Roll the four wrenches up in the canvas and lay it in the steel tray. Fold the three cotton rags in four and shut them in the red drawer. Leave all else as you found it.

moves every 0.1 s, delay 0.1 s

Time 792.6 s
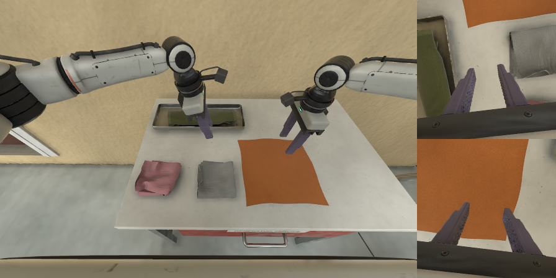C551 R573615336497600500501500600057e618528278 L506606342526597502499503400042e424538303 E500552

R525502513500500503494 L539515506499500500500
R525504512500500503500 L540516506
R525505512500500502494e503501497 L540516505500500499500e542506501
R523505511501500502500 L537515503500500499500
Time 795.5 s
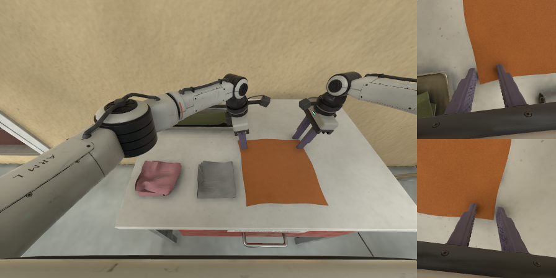C551 R592631348495600498501502600038e616538281 L537630348526597498499498400039e465552299 E500552

R500503498500500500490 L500503498499500500488
R500503497499500500500 L500503497
R500503497499500501495 L500503498500500500495
R500503497 L500503497
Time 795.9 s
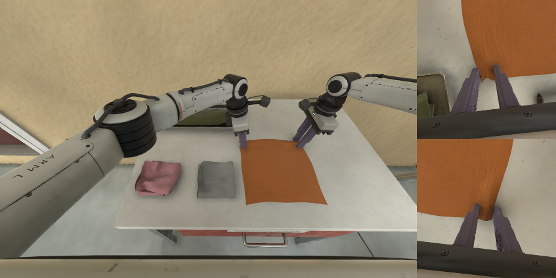C551 R592631347495600497501503600022e616538281 L537630347526596497499497400022e465552299 E500552

R500503497499500500496e500498500 L499503497499500501495
R500503496e499497502 L499503497
R500503496499500500496 L500503497498500500497
R500503496498500501500 L500503497
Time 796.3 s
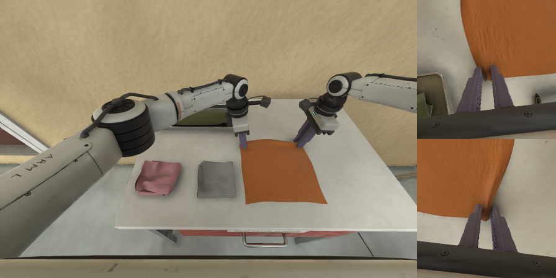C551 R592631346495600496501504600014e616537281 L537630346526597496498496400014e464552299 E500552

R501503497498500501497 L500503497498500500497
R501503497498500500500 L499503497
R501503497 L499503498498500501500
hold
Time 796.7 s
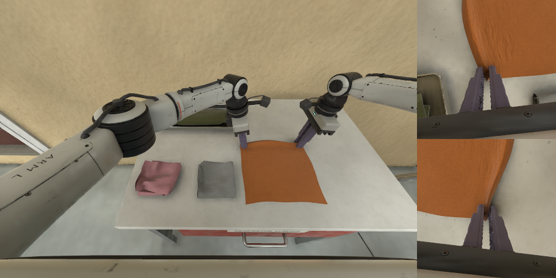C551 R592631345495600495501505600010e616537281 L537630345526596494499494400011e465552299 E500552

R501503498499500500500
L500503499500500500500
hold
hold
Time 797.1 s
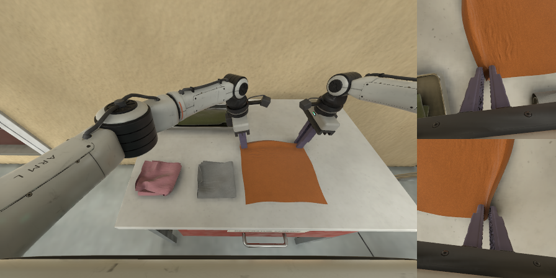C551 R592631345495600494501506600011e615537282 L537630345526596494498494400011e465552299 E500552

R500502498499500500497 L499502498500500500497
R500502496499500500495 L499502496499500500494
R501502497500500500495 L500502497499500501494
R501502498 L500502498500500501495
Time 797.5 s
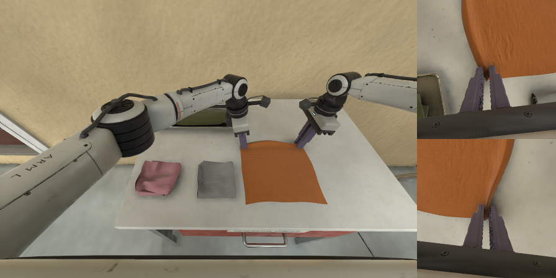C551 R592631344495600494501506600008e616537281 L537630344526596493498493400008e465552299 E500552

L500502500500500500495
hold
hold
hold
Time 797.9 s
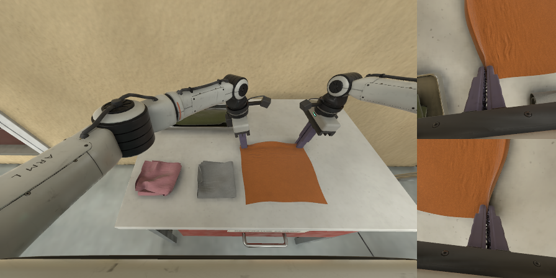C551 R592631344495600494501506600003e616537281 L537630344526596493498494400003e464552299 E500552

hold
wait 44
R501498499500500501500 L499498500
R501493498 L499493499501500499500
R500487497501500502500 L500487497502500498500e484492508
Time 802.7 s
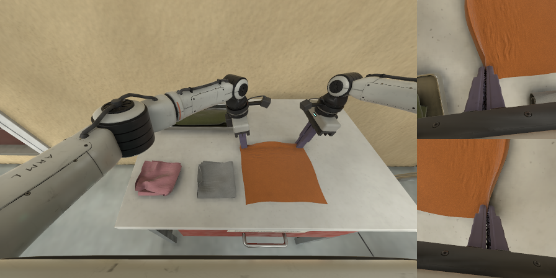C551 R592630343494600494500506600003e616537280 L536630344526596493498493400002e464552299 E500552

R500483496502500502500 L499483496502500498500
R500481494502501502500 L499482494502500498500
R501481493502501501500 L500481493502499499500
R500481491503500501500 L500481490502499500500
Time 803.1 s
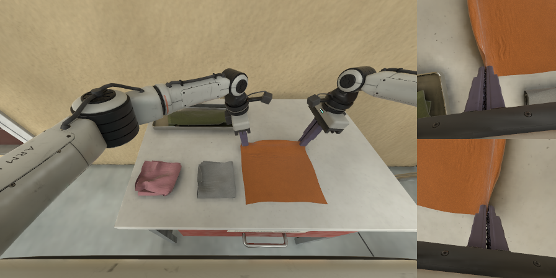C551 R592624342492600496501504600003e620534276 L536623342529596497498497400002e456549302 E500552

R500481489503500500500 L500481488503500500500
R500482487504500500500 L500483487503500500500
R500485486504500500500 L499485486502500500500
R500489484503500500500 L500488484502500500500
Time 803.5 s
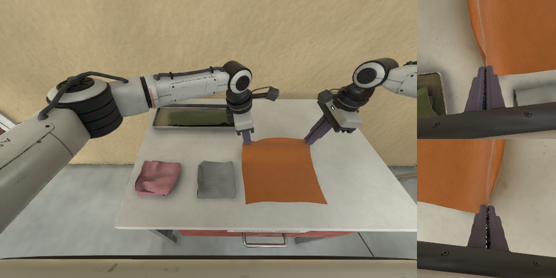C551 R592615336491600503501497600003e627530266 L536614337529596502499502400002e448544304 E500552

R500491484503500500500 L500491484503499500500e490490502
R500493482504500500500 L500494483503499500500e492489502
R500494481504500500500e511498477 L499494481503500500500e493492502
R500495480504500500500 L500495479503500500500
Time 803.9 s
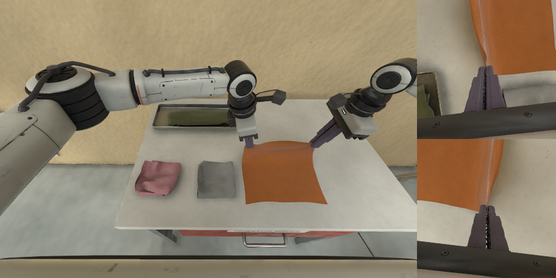C551 R592610329492599509501491600003e632530256 L536610329529595506500507400002e444539305 E500552

R500496480504500500500 L500496480503500500500
R500498479503501500500 L500498479502500500500
R500498480503500501500 L500498479502500500500
R500500480504500500500 L499500481503500501500
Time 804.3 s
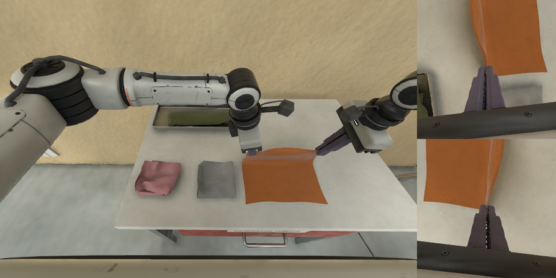C551 R591609320492599515502485599003e636531245 L536609320530595511501511401002e442538305 E500552

R501503481504500500500 L499503481503499501500
R501506481503500500500 L500506480503499500500
R501508481503500500500 L500508481503500500500
R500510480504500500500 L500509481503500500500
